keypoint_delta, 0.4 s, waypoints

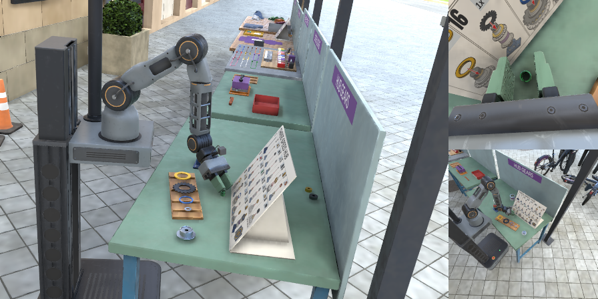R 81 728 1460, 55 61 -57, -72 0 -70, 30. Base. Camera 1617, 4 37 93, 99 -11 0

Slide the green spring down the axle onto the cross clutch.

R500511500501501500501501500
